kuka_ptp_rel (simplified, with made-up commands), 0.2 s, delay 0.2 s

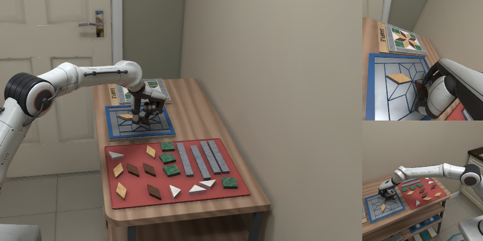R joints -57 38 68 -11 42 -10, 468 676 34, 0 0 -100, 55 84 0, 13, tips 24 42 155, 25 89 157, 9 64 89, -14 61 80, -32 60 72. Torso joints 378. Base. Camera 548 -777 891, 4 86 -50, 100 -1 6

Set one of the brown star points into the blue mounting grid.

PTP_REL {A1 -0.09, A2 0.29, A3 0.28, A4 -0.43, A5 -0.52, A6 0.73}
GRIP(0.0)
